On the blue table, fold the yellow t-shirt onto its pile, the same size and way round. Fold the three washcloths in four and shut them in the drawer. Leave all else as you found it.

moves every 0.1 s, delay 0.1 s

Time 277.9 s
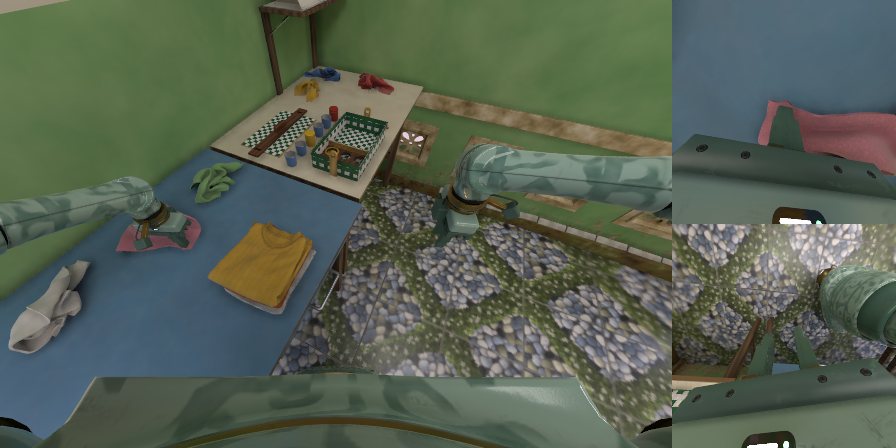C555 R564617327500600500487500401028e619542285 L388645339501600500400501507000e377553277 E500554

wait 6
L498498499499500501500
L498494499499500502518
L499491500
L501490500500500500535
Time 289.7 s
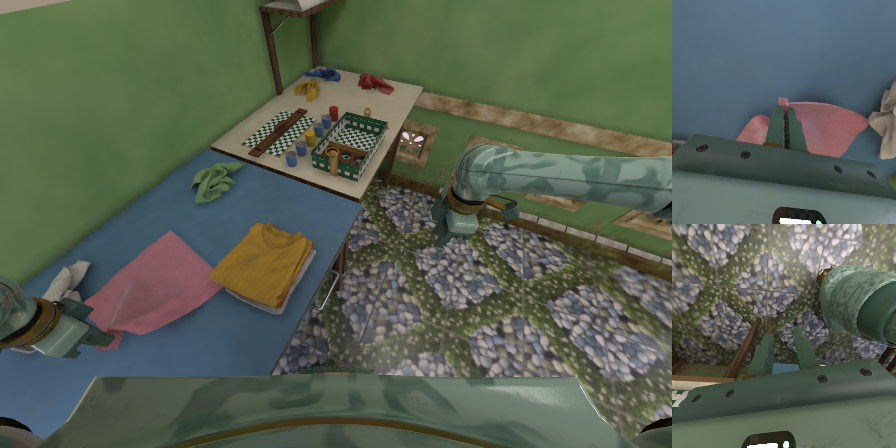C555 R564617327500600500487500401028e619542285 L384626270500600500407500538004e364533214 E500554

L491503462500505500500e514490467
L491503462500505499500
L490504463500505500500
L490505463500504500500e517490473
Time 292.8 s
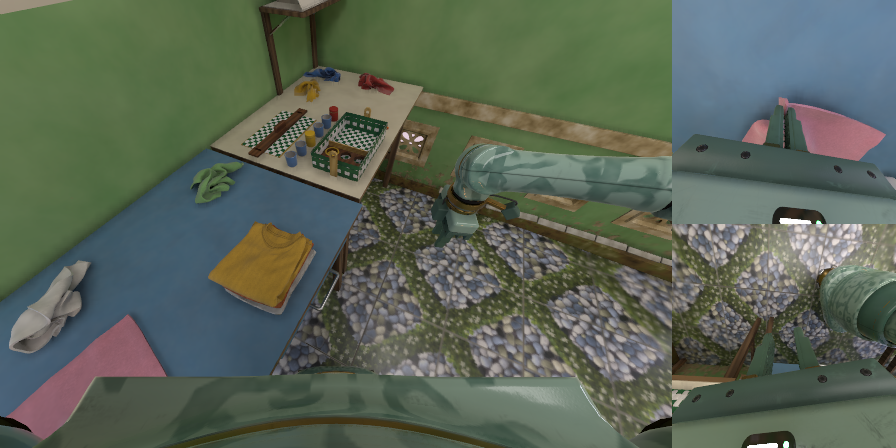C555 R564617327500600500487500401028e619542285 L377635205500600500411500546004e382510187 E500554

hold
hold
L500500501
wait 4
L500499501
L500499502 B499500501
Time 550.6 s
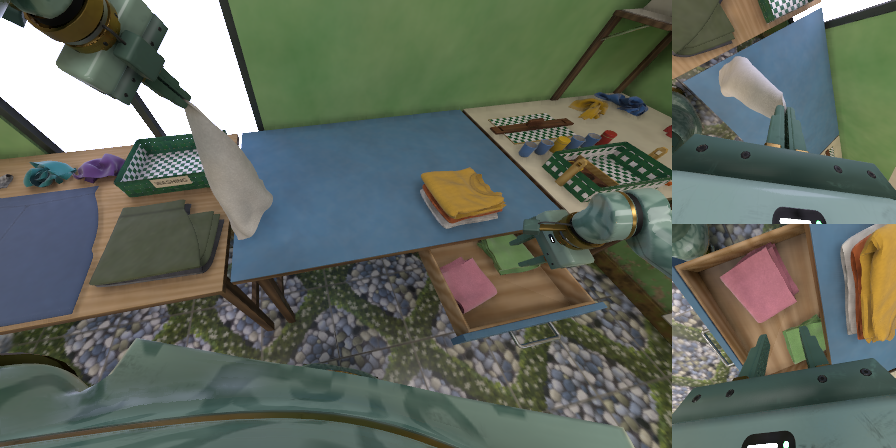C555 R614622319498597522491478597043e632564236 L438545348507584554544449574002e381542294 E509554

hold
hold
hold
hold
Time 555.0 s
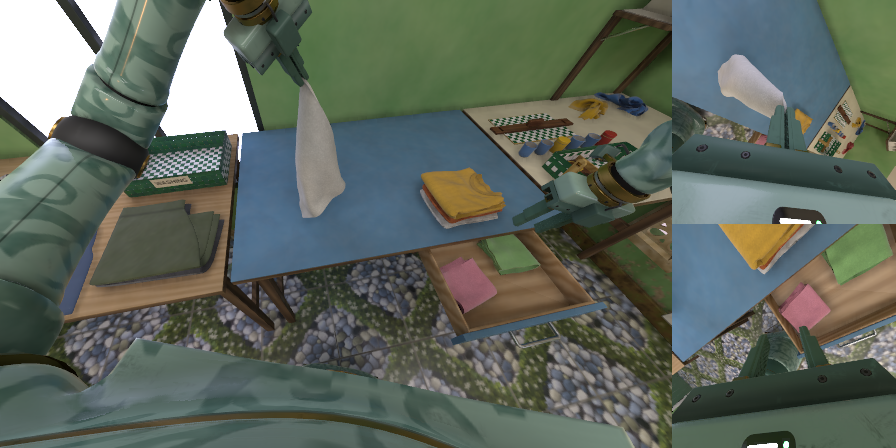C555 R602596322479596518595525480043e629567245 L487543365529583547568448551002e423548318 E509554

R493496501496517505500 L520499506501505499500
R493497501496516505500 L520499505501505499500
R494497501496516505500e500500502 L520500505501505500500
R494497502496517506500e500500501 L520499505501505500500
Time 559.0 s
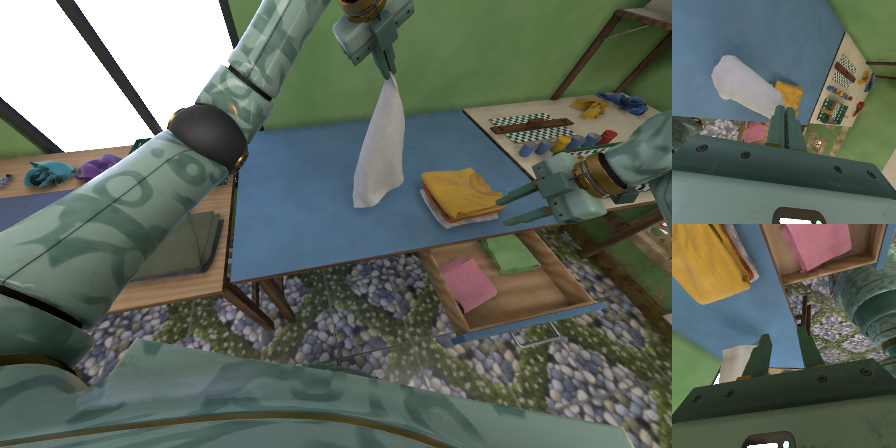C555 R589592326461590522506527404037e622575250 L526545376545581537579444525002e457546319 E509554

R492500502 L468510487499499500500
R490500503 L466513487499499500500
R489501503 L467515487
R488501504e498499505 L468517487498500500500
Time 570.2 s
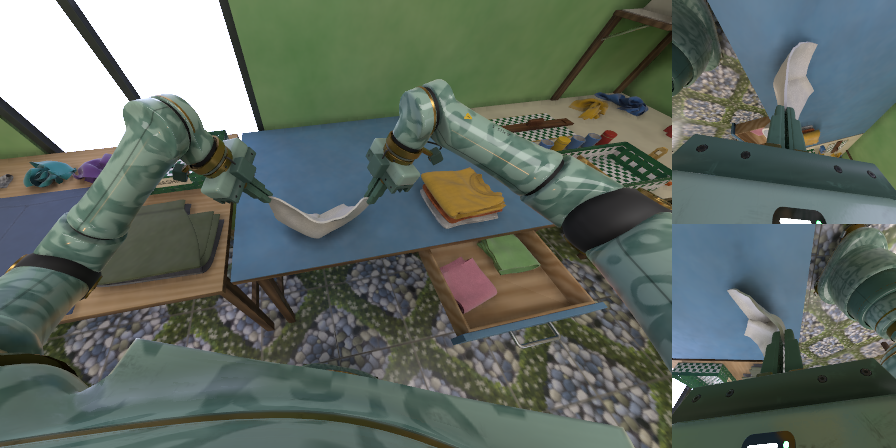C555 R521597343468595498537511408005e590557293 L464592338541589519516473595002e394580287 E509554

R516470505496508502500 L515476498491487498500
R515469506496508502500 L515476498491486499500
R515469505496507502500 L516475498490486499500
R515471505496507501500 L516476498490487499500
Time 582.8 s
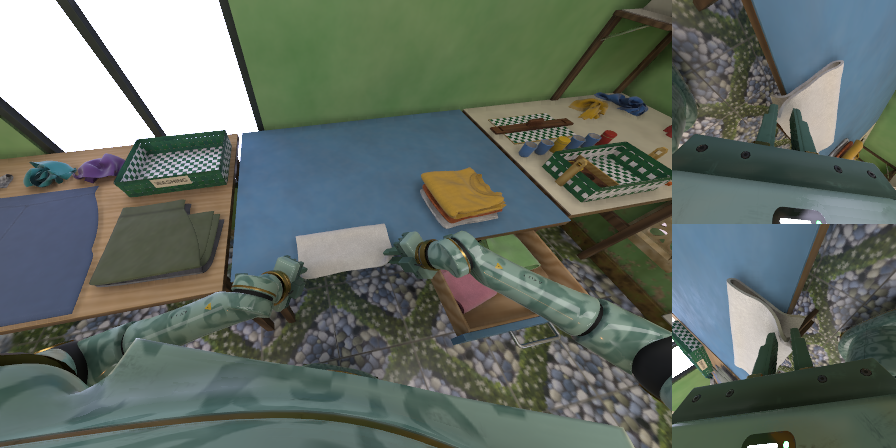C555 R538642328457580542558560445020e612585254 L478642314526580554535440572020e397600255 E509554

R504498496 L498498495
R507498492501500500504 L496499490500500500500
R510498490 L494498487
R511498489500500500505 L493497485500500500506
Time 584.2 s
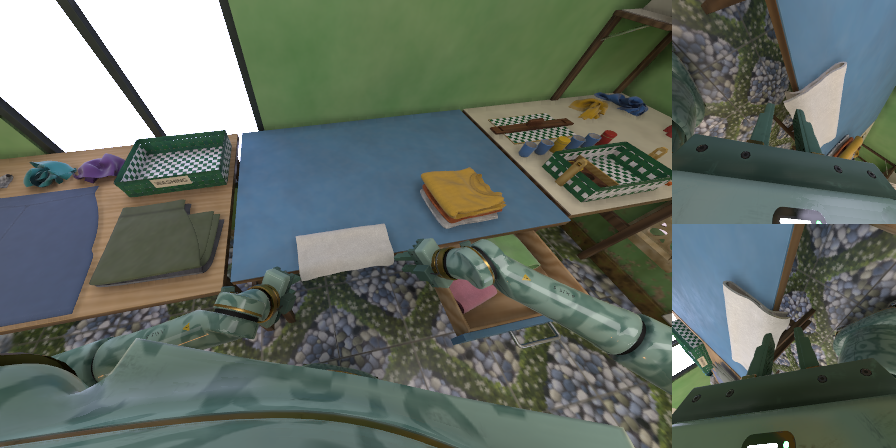C555 R545639322457580542558560445029e619582248 L474639306526579555535439572028e392597250 E509554

R500498494504497505506 L500486503498503504507
R500497491506496508500 L502479505497505506500
R499497489508496511504 L504475507497507508500
R499498489510497512500e509495480 L506479509496508509500
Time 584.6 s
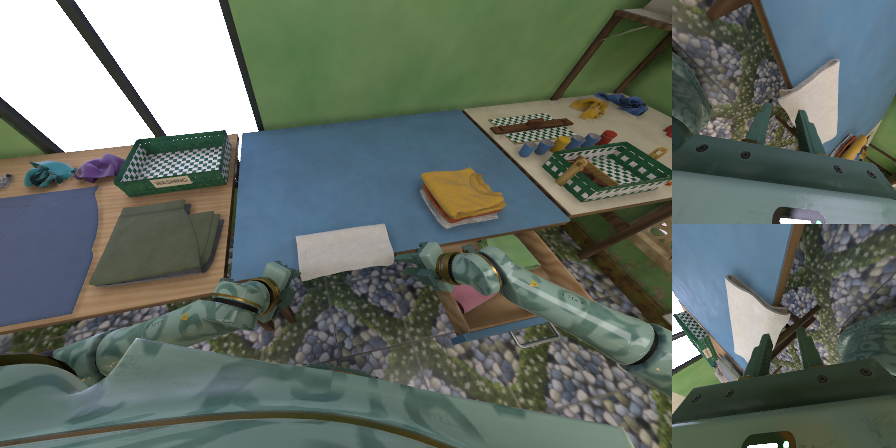C555 R545638320450575544556567451035e621581243 L474634307524582552541443571035e394598253 E509554

R499499491510499513504 L507485511496508509504
R498500493510501513500 L511490514496508509500
R497501495510504512503 L515492516496508509500
R497502495510506511500 L519493517496509508500
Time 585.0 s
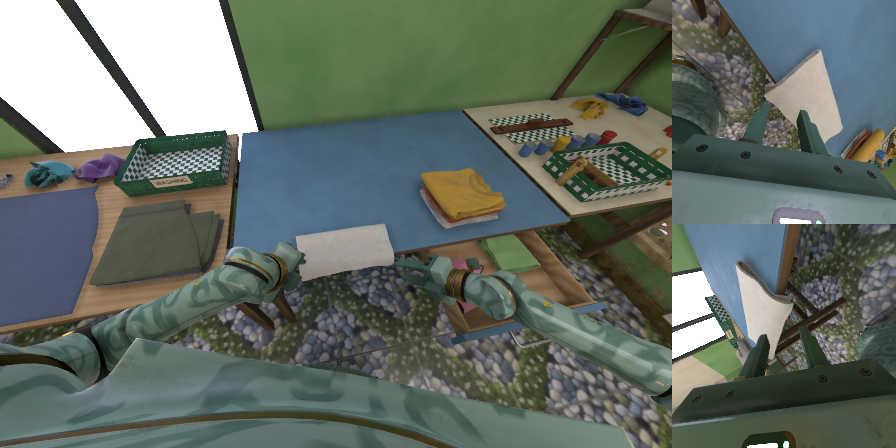C555 R545638316437557553543582464043e624580236 L478627312518588544557454568039e404602263 E509554

R496503495509507511504 L522494518496509507500
R495503497509508511500 L523495519496508507500
R495504497509509510503 L524496520496508507500
R497504498508510509500 L524496519497508506500
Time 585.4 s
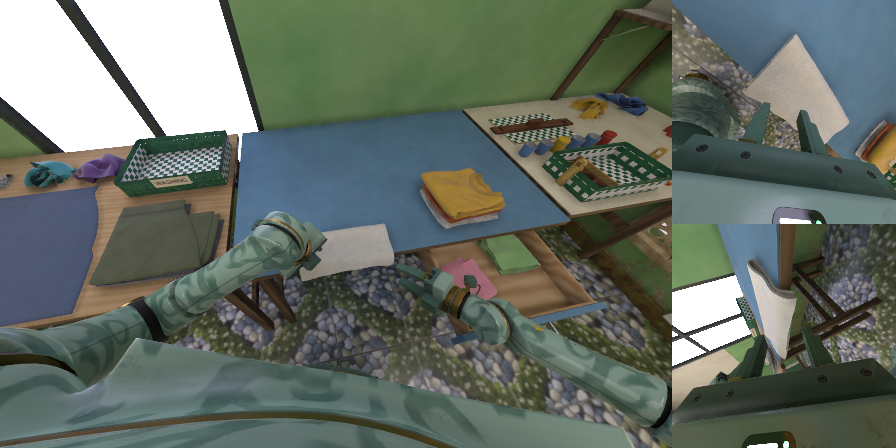C555 R543639314435538566526593473050e621585228 L487624320513592537570465562039e419604275 E509554

R498504498508512508500 L524496519497508505500
R497503499508513507500 L524497519497508505500
R498504500507513505506 L525498518497508505505
R499504500507514504500 L525499518497508505500
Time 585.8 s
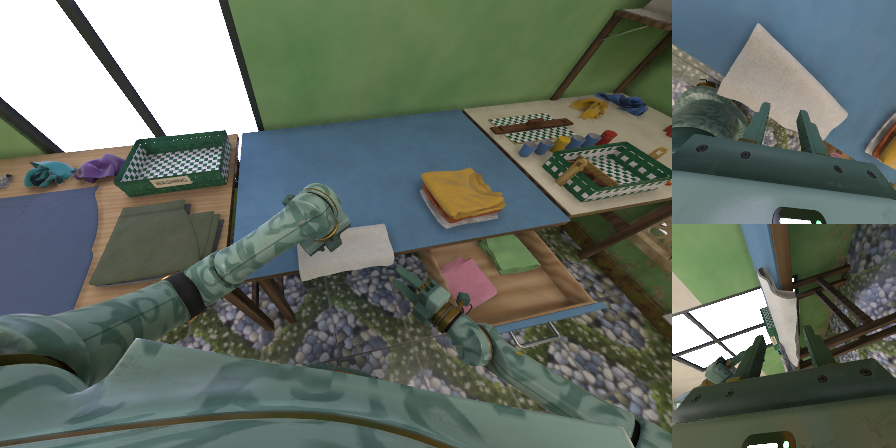C555 R542641313444521580510598481053e612594219 L498623328508595530580476555039e432601286 E509554

R499504500506514504500 L525499518496509505500
R498504500506515504500 L525501518496510505500
R498504501505515503506 L525504518497510505500
R499504501504515501500 L525507517497509504500
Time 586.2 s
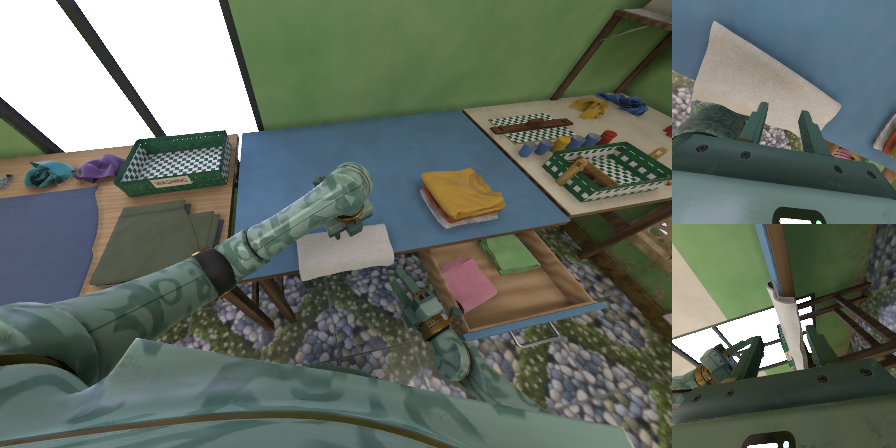C555 R541643313461510592500599490059e599603210 L509623336503597523589486544044e446595294 E509554

R499504501504516500500e459513484 L524509516497509503500
R499504501504516500500e457512486 L524511516498509503500
R498504501503516499500 L524513516498509503500
R499504502503516498500 L524515515498509503500
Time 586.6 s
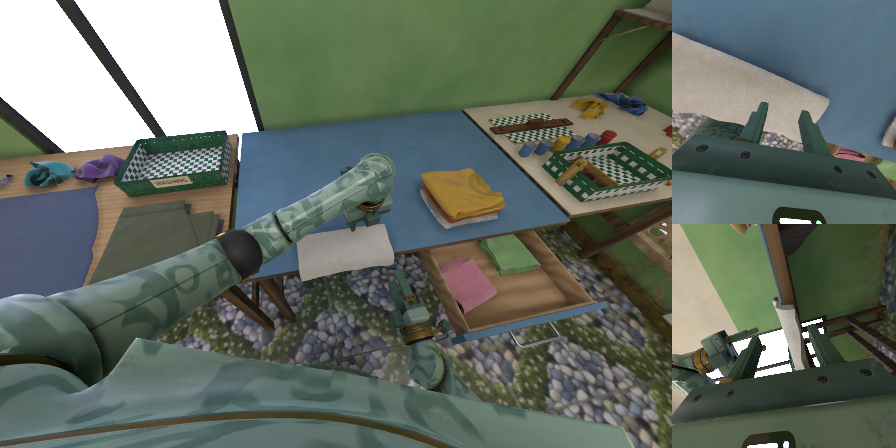C555 R541645314483503599498600496065e582608204 L520627344500598518595495531044e458587299 E509554

R500504502502515498505 L522514514498508502500
R499503501501511498500 L517511511499506501500
R499502501500507498500 L511507507500504500500
hold
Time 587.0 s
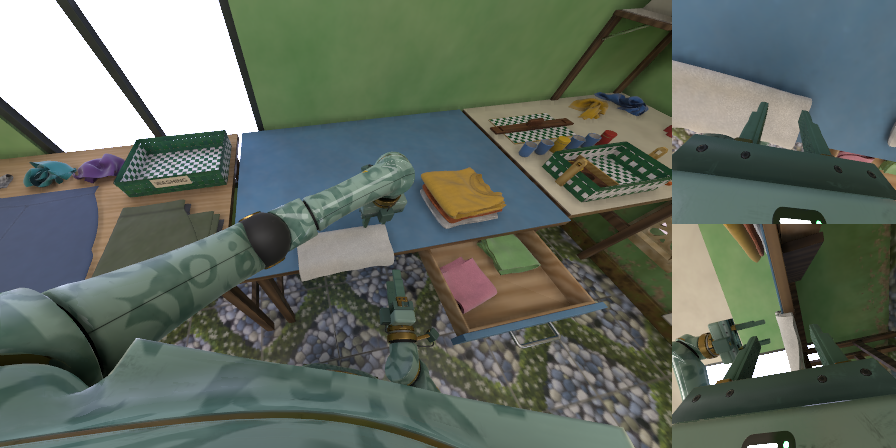C555 R541647314504500600500600499070e567611202 L530633349497599514598500520044e471578301 E509554

R500500500500501500500 L501501501
hold
hold
hold
hold
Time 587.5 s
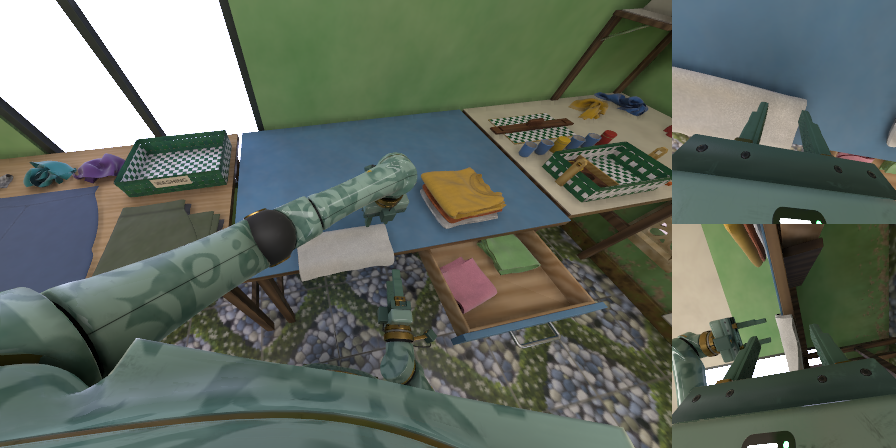C555 R541647314507501600501600499070e564611202 L531634350498599514598500518044e472577301 E509554

L500509499
L501519499
L502522500
L501519500500500499500
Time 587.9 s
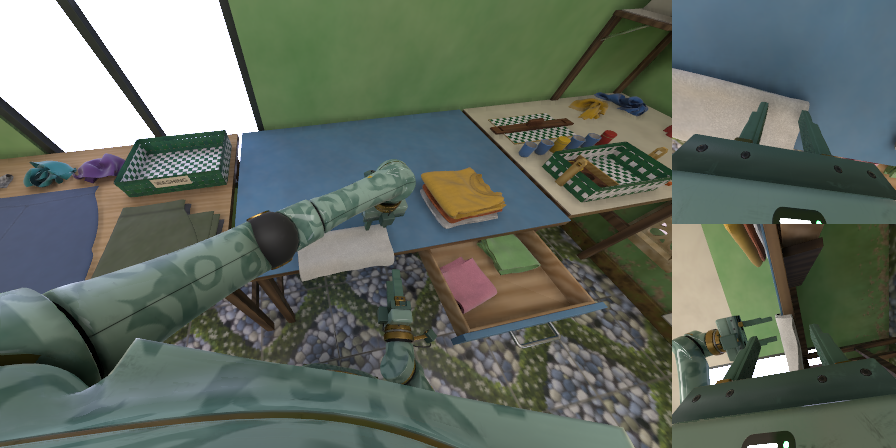C555 R541647314507501600501600499070e565611202 L531640350497599514598500518044e474578300 E509554

L501511500
L500504499
hold
hold
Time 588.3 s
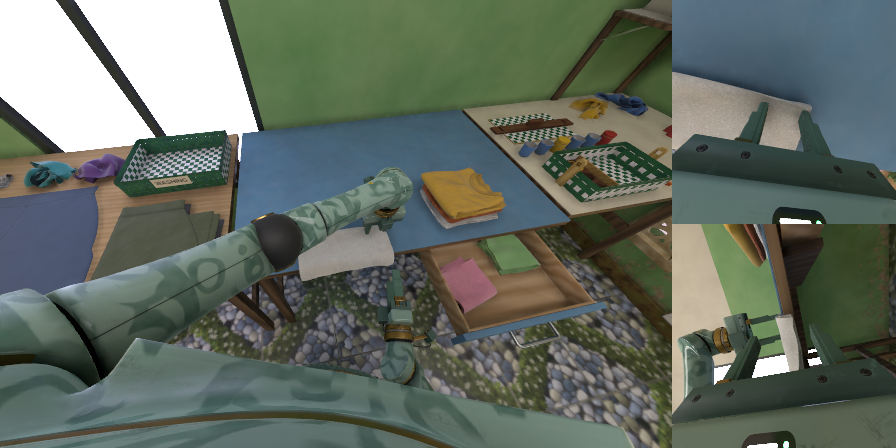C555 R541647315507501600501600499070e564611202 L532644350498599514598499518044e475578299 E509554

hold
L500501500
L500502500
L499502500
hold
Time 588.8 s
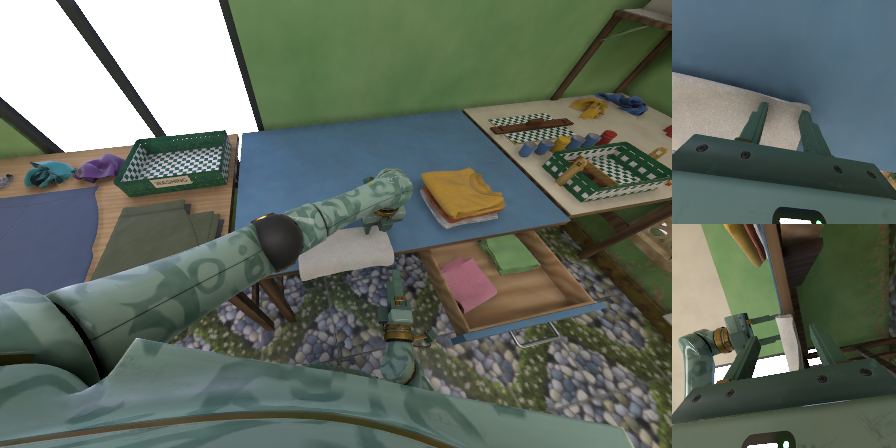C555 R541647315507501600501600499070e564611202 L532644350498599514598499518044e475578299 E509554

L499502500
hold
hold
L499502500500500500495
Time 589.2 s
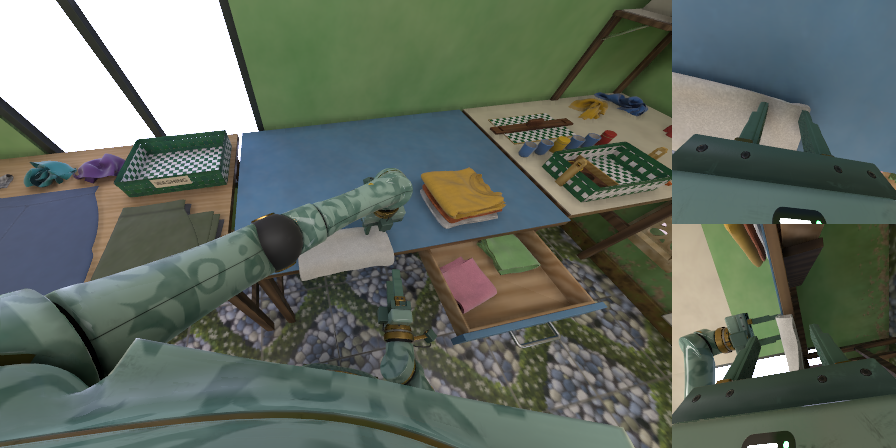C555 R541647315507501600501600499070e565611202 L532644350498599514598499518044e475578299 E509554

L498503500
L497502500499500500495
L496502500
L496503500500500500495
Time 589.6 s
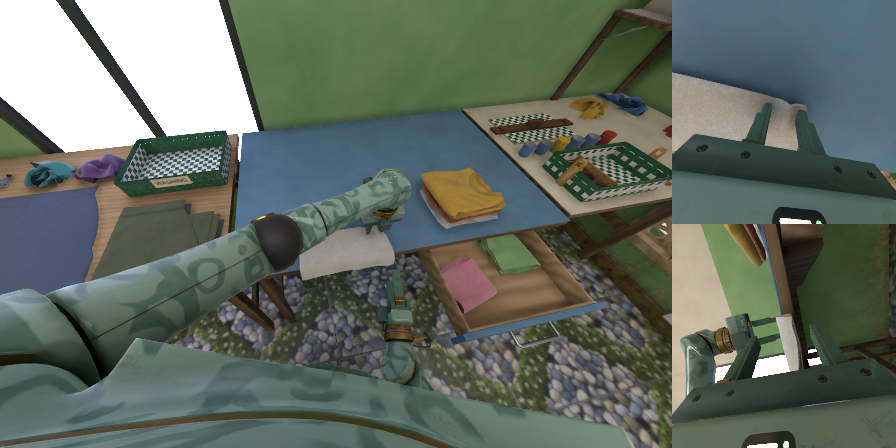C555 R541647315507501600501600499070e565611202 L531644350499599514598499518034e475578299 E509554

L496503499
L496503499500500500495
L495503499
L495503499500500501495
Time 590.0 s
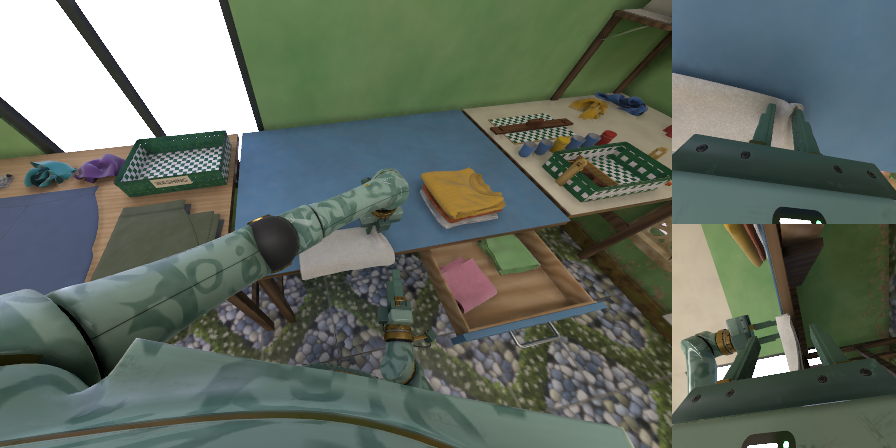C555 R541647315507501600501600499070e565611202 L530644350499599514598498518024e473579300 E509554

L495503499
L495504499499500500494
L495504499
L495503499500500501494
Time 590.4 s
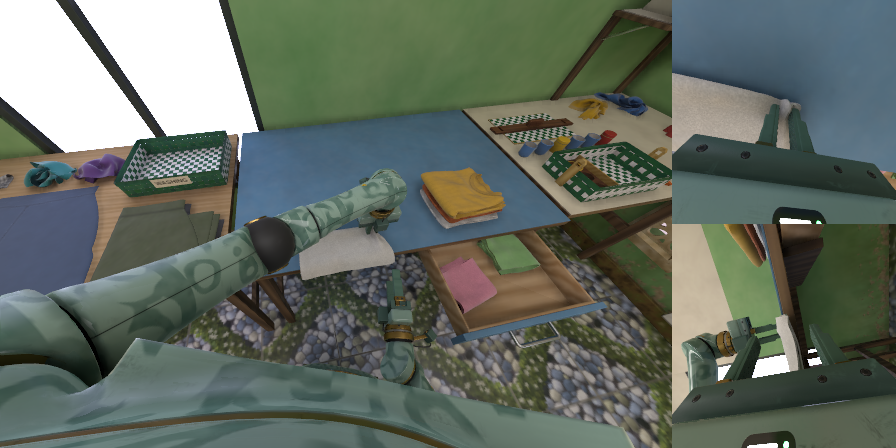C555 R541647315507501600501600499070e564611202 L529644350499599514598498518015e472580300 E509554

L495503499
L495504499499499501496
L495504499
L494504499
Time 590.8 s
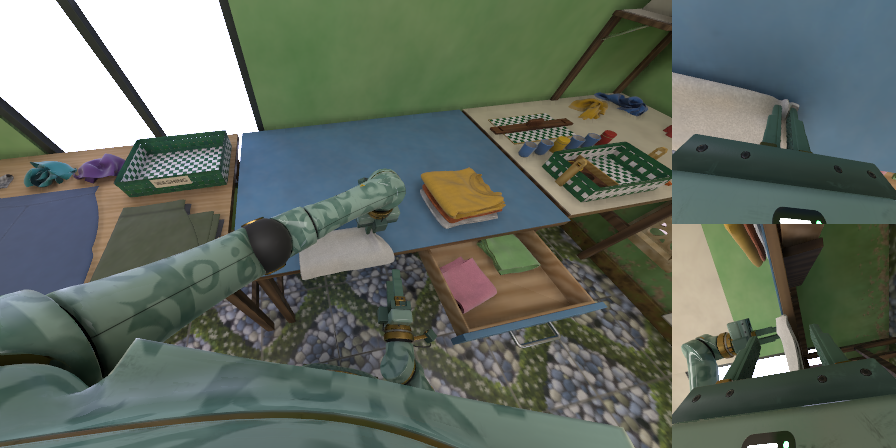C555 R541647315507501600501600499070e564611202 L528644350499599514598499518009e470581300 E509554

L494504499
L495503499
L496503499
L496504499
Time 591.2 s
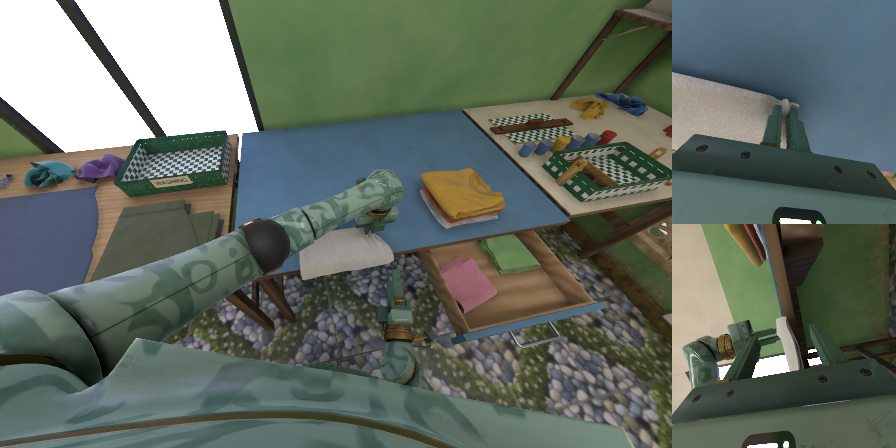C555 R541647315507501600501600499070e564611202 L527644349499599514598499518009e469582300 E509554

hold
hold
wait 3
R497499518500500500488
R495497535500500500484
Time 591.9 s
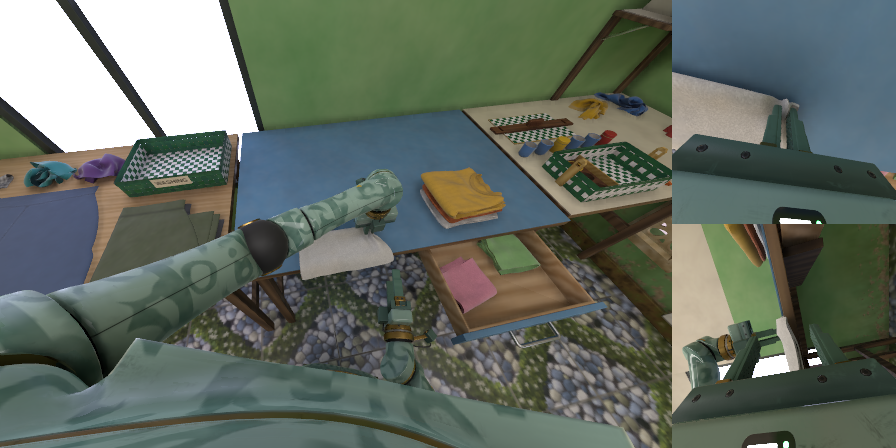C555 R541647315507501600501600499070e564611202 L527644349499599514598499518009e469582300 E509554

R496498533
R498499522500500500490
R499498511 L498503499
R499495505500500500488
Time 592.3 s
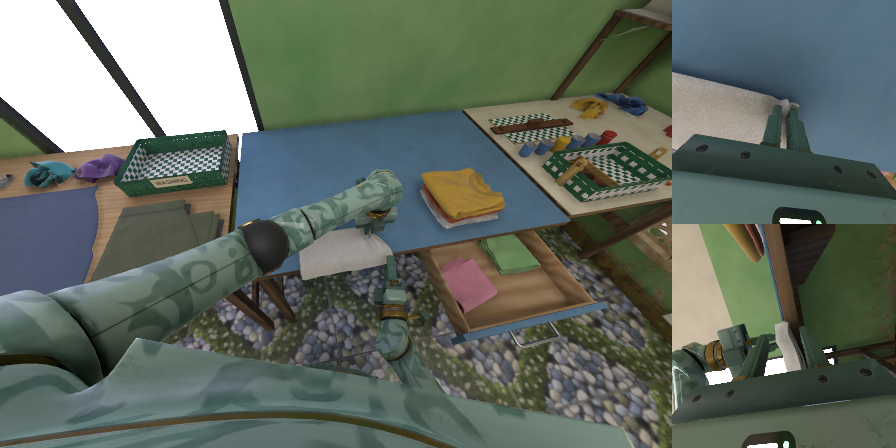C555 R539646327507500600501600500044e562613213 L527644349499599514598499518009e469582300 E509554

R500494501
R500494500500500500488
R500496500
R500498500500500500492
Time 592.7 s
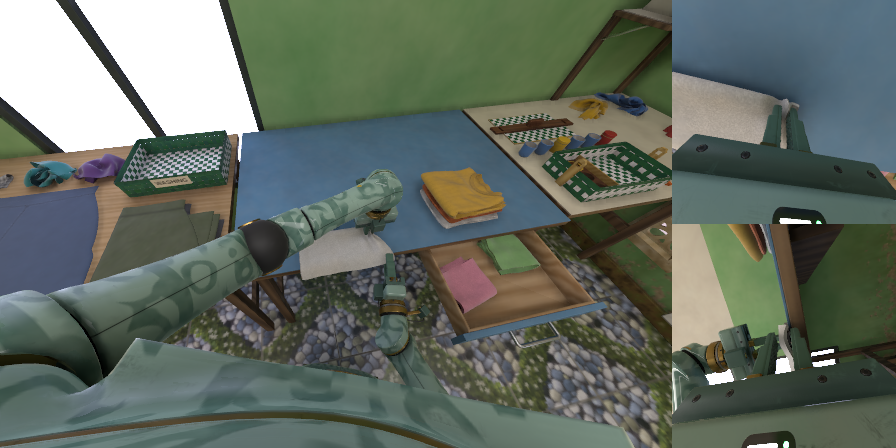C555 R539644328507500600501600500020e561613213 L527644349499599514598499518009e469582300 E509554

R500500500
R500502500500500500494
R500502500500500500494
R500502500
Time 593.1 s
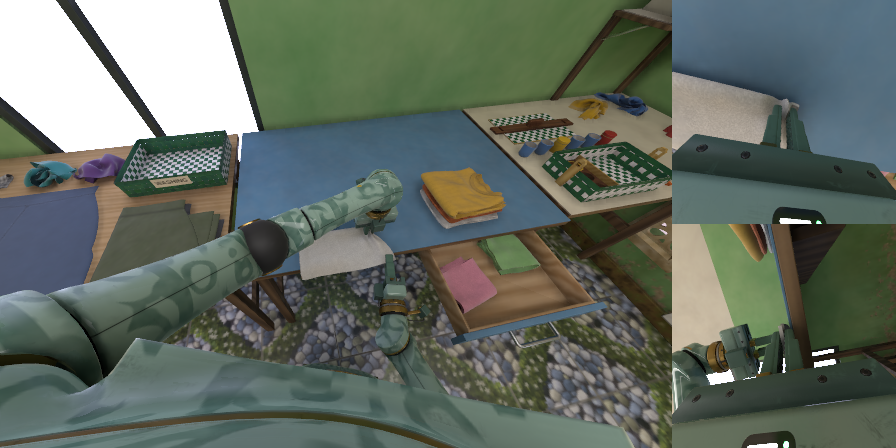C555 R539644328507500600501600500005e561613213 L527644349499599514598499518009e469582300 E509554

hold
hold
R500500500500500500490
hold
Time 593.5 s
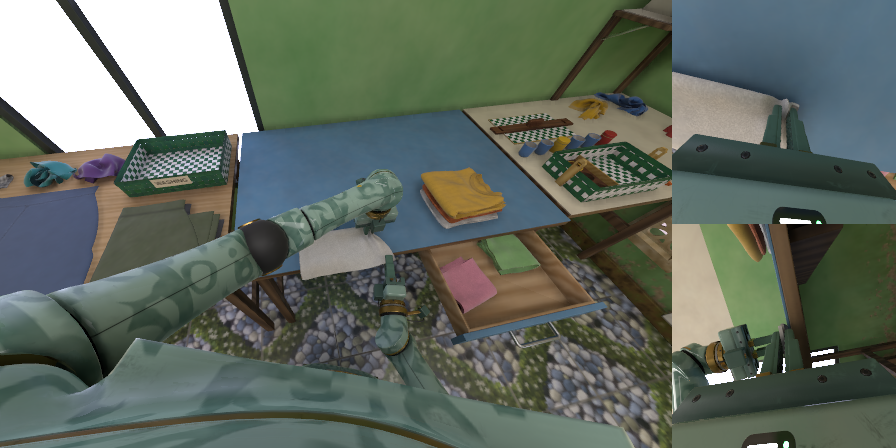C555 R539645328507500600501600500005e561613213 L527644349499599514598499518009e469582300 E509554

hold
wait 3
R499499500e512500506
Re522500511
R500501500e524500513
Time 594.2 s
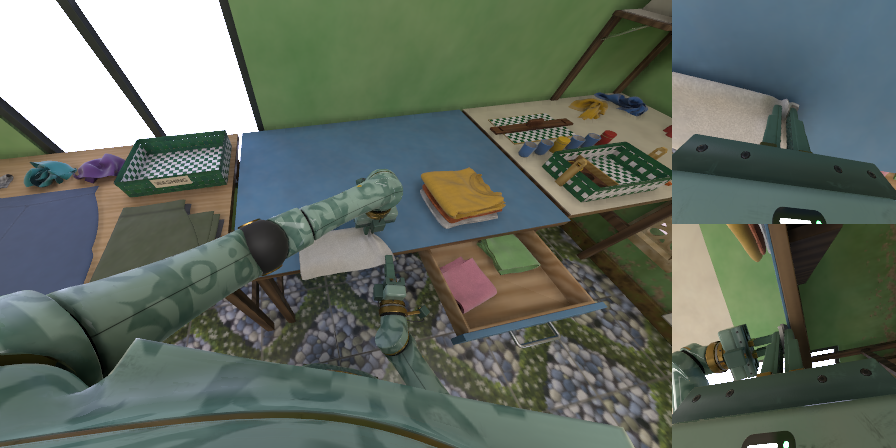C555 R539645328507500600501600500005e563614214 L527644349499599514598499518009e469582300 E509554

Re523499514
Re522497516
R499498500500500498500e516497513 L497502499499500499500
R498494500501499494500 L496499499497501498500
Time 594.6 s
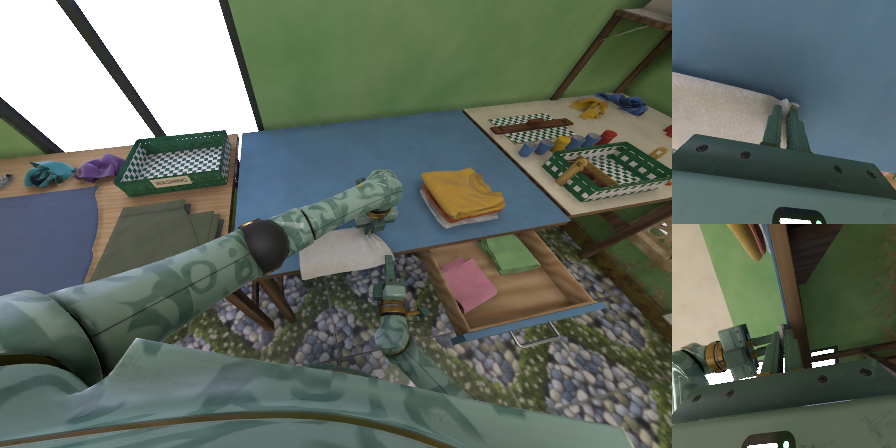C555 R539645328507500600501600500005e573613220 L527644349499599514598499518009e469582300 E509554

R494488501502499490500 L495494499496501497500
R492483501503499485500 L494489499495500495500
R490482500504499483500 L494487498495500494500
R490483499504500482500 L494487498497500495500
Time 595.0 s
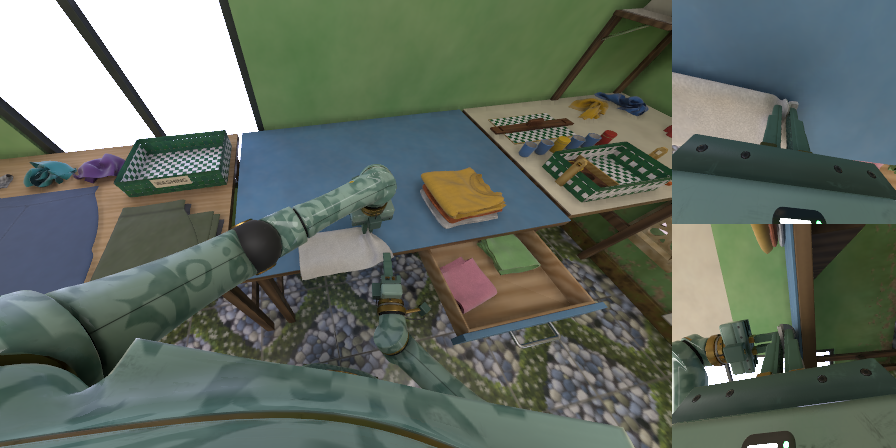C555 R537640329506497600516599502005e575613221 L525642349504600509598495518008e464583300 E509554

R490483499504500482500 L493488498499500495500
R490484498504499482500 L492489498500500495500
R489484498504499482500 L493489498501500495500
R489485498504500482500 L493489498501500495500
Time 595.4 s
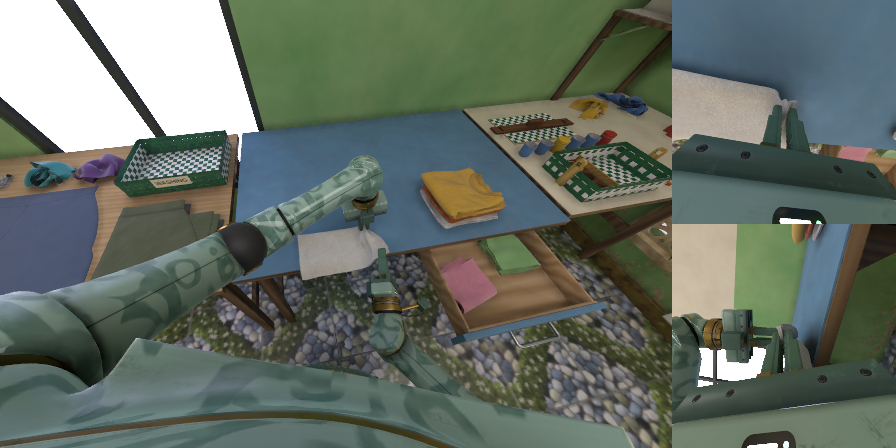C555 R533633328504490599541591507005e575613221 L522636348512599507598487518008e457586301 E509554

R489487498504500482500 L492491498500500495500
R489488497504500482500 L491492498500500495500
R488489497504500482500 L492492498501501495500
R488490498504499482500 L491492498501501496500
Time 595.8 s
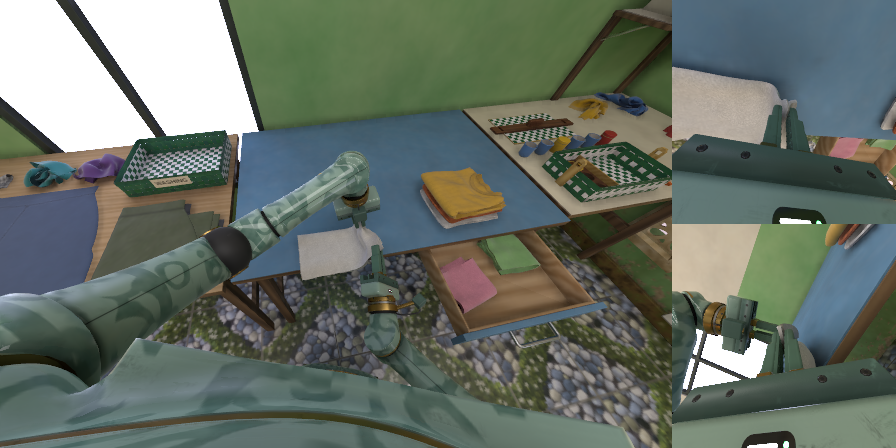C555 R528627327501484599564576511005e574613222 L518632347519598508596480518008e450589300 E509554

R488490498505499482500 L491493498500500496500
R488491497504500482500 L491493498500500496500
R487491497504500482500 L491494498501500495500
R486492497504499482500 L490494497501500495500
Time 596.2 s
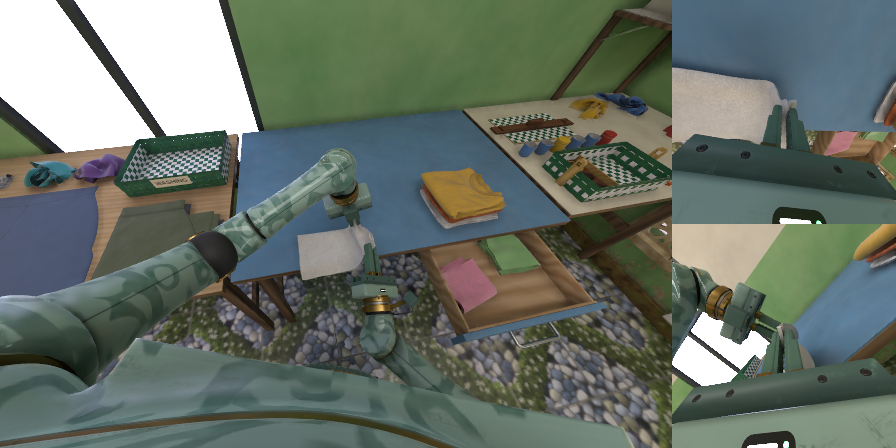C555 R522623326496479598583554515005e574613223 L514629347525596509595474517008e443590299 E509554

R486494497504499482500 L490495497501500495500
R486495497503500482500 L490496498501500495500
R485495497503500482500 L489497498500500496500
R484496496503499482500 L489497498500500495500
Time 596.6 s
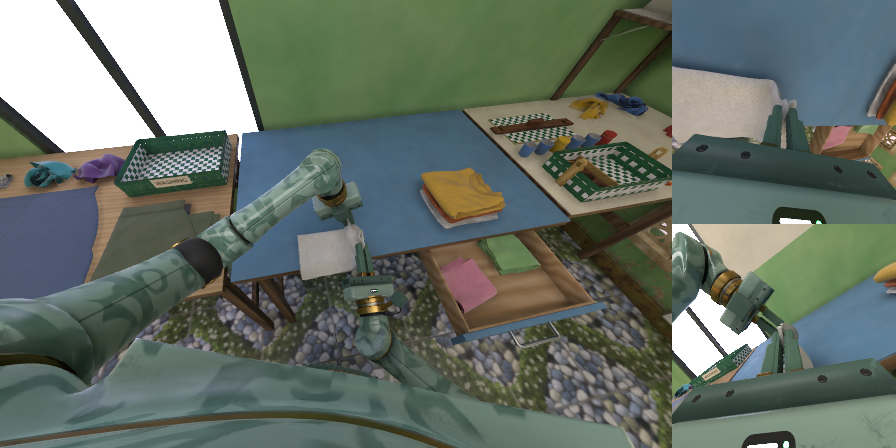C555 R516620325489477597594529517005e573613224 L510627346532594511593466516008e436593297 E509554

R484497496504499482500 L489497497501500495500
R484497496504499482500 L488497497501500495500
R484498496504500482500 L489498497501500495500
R484499496504500482500 L489499498501501495500
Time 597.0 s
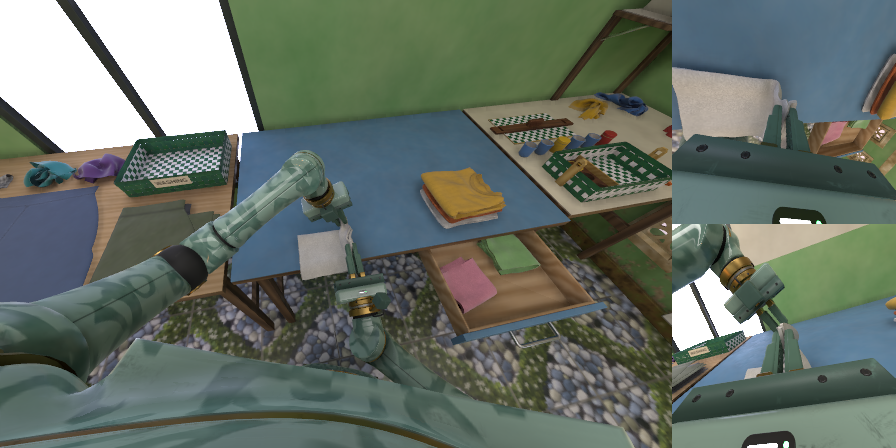C555 R509619324482476595598502519005e572613225 L505625345539591512590460516008e429594294 E509554

R484501496504499482500 L489500498501500495500
R485502496504499482500 L489501497501500495500
R485503496504500482500 L488502497501500495500
R485504496504500482500 L489502498501500494500
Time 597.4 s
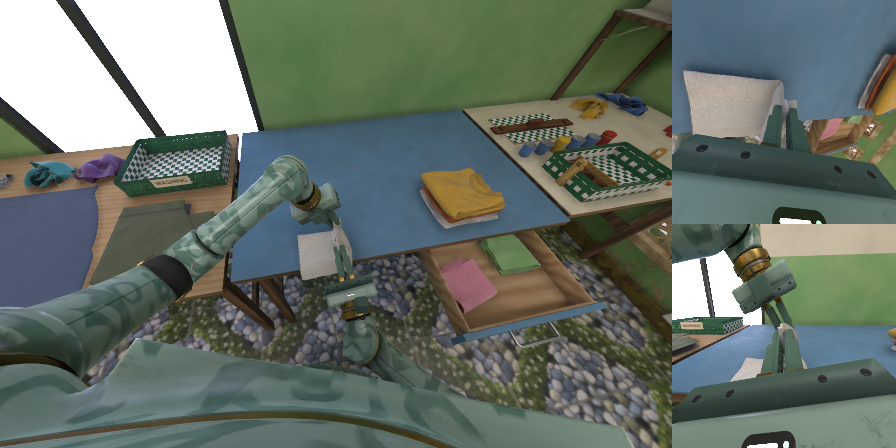C555 R502619322476476594595474518005e570614226 L500626344545588513587453515008e422596290 E509554

R485505496503499482500 L489503498501500494500
R485506496503499482500 L490504497500500495500e490506487
R486506496504500482500 L490504497500500495500
R486507496504500482500 L490505498501501494500
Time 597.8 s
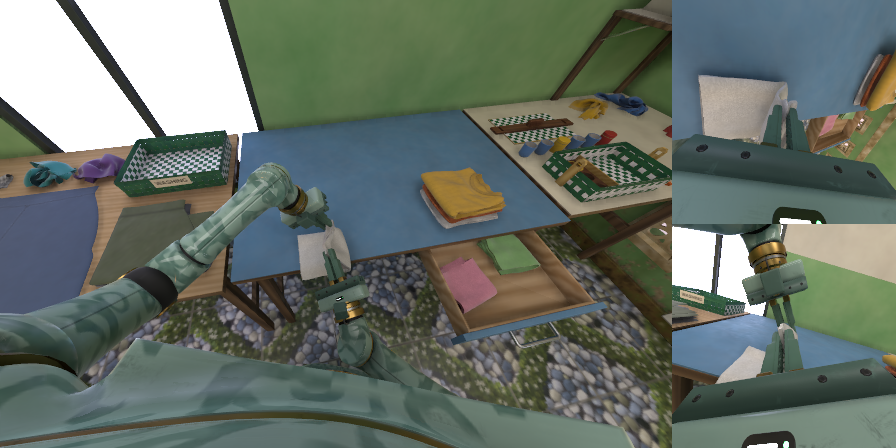C555 R496622321469479593584448516005e568614226 L495627343552584514583446515008e417598285 E509554

R487508496503499482500 L490505498501500494500
R487510496503499482500 L491506498501500495500
R487511496504500482500 L491507498501500495500
R487512496504500482500 L490508498501500494500
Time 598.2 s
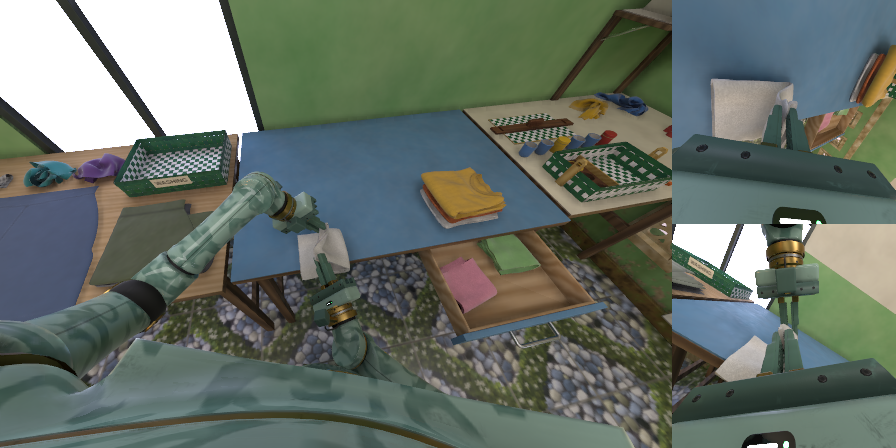C555 R490625319464483592567427513005e565614226 L491629342558580515579440513008e413599279 E509554

R488514496503499482500 L491509497502500494500
R488516495503499482500 L492510498502500494500
R488519495503500482500 L491512498502500493500
R488522495504500482500 L491514498501499491500
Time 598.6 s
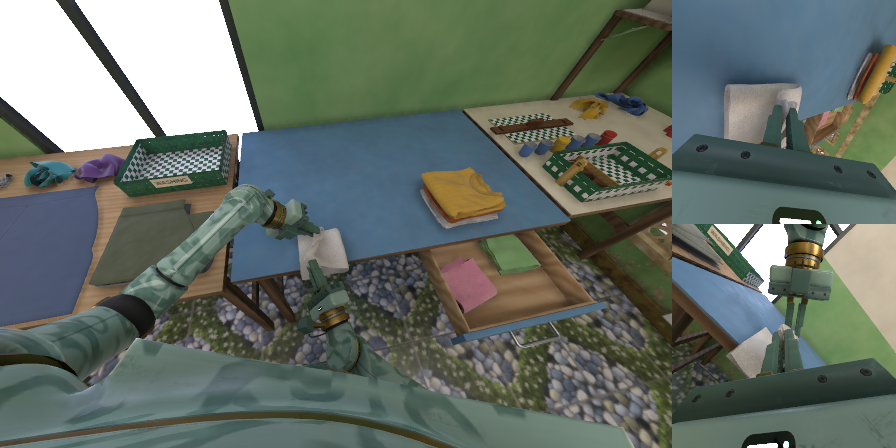C555 R484632318460489591544411509005e561614226 L486634341565574516574433512008e409601273 E509554

R489520496503499484500 L492513499501499492500
R493515497502499489500 L495509499502500495500
R497509498501500494500 L498505499501500497500
hold
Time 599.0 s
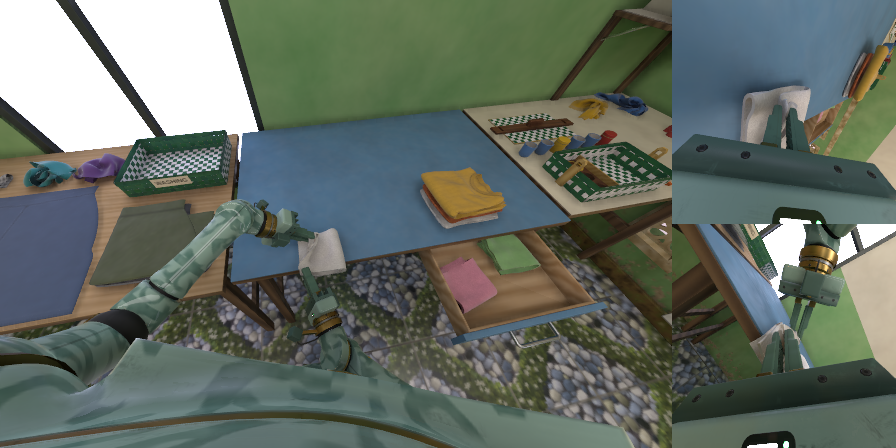C555 R480640316458494591524403504005e557614227 L483639340572567517566426510008e408603268 E509554

hold
hold
L501497500500500500510
L500495499500500500524
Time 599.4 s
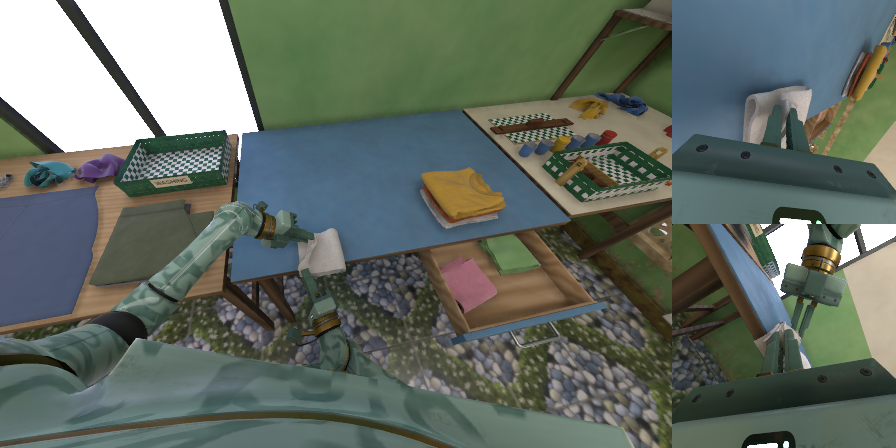C555 R480641316458494591522402504005e556614227 L483639340573566517565425510008e408603267 E509554

L501493499
L502493500500500501500
L498496500500500503500
L493499499499500506500
